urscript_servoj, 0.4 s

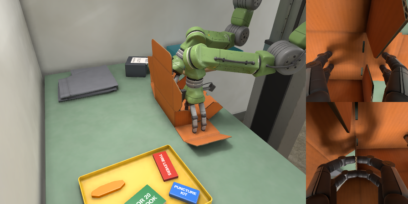R joints -20 -19 19 104 145 80 87, 501 -97 65, 62 2 -78, -2 100 0, 0, tips 19 -8 130, 18 6 131, -18 6 130, -18 -6 130. L joints -14 -14 43 69 138 122 63, 447 103 16, 0 0 -100, -1 100 0, 122, tips 18 69 147, 18 -69 146, -18 -69 146, -18 69 147. Torso joints 763. Base. Camera 806 719 540, -26 -80 -54, -95 32 0
servoj([-0.3520, -0.3375, 0.3330, 1.8238, 2.5252, 1.4034, 1.5189]) # right
rq_move(255) # right
set_thumb([0.019, -0.008, 0.130]) # right
set_index([0.018, 0.006, 0.131]) # right
set_middle([-0.018, 0.006, 0.130]) # right
set_ring([-0.018, -0.006, 0.130]) # right
servoj([-0.2502, -0.2410, 0.7508, 1.2094, 2.4072, 2.1299, 1.0978]) # left
rq_move(9) # left
set_thumb([0.018, 0.069, 0.147]) # left
set_index([0.018, -0.069, 0.146]) # left
set_middle([-0.018, -0.069, 0.146]) # left
set_ring([-0.018, 0.069, 0.147]) # left
set_torso([0.763])
set_base([0.000, 0.000, 0.0000])

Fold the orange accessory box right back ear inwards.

servoj([-0.3507, -0.3352, 0.3290, 1.8145, 2.5287, 1.4067, 1.5171]) # right
set_thumb([0.019, 0.002, 0.123]) # right
set_index([0.018, -0.011, 0.118]) # right
set_middle([-0.018, -0.011, 0.118]) # right
set_ring([-0.018, 0.011, 0.118]) # right
servoj([-0.2421, -0.3213, 0.9438, 1.2414, 2.2418, 2.3829, 0.9331]) # left
rq_move(60) # left
set_thumb([0.018, 0.057, 0.146]) # left
set_index([0.018, -0.054, 0.147]) # left
set_middle([-0.018, -0.055, 0.147]) # left
set_ring([-0.018, 0.056, 0.146]) # left
set_base([0.000, 0.000, 0.0001])
